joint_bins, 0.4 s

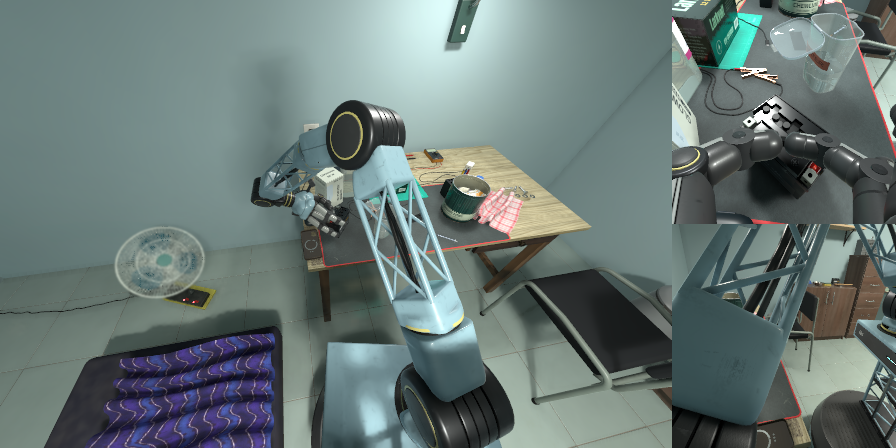R joints -21 48 29 93 -65 96 -121, 667 242 855, 22 -83 -51, -96 -27 3, 1, tips 0 -14 158, 30 106 171, 0 11 160, -30 105 171. Torso joints 347. Base. Head 2 48. Camera 19 207 1497, 67 2 -74, 3 -100 0

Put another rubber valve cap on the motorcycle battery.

114 142 114 121 118 149 134 0 128 128 128 128 128 128 128 128 128 128 128 128 128 128 128 128 128 128
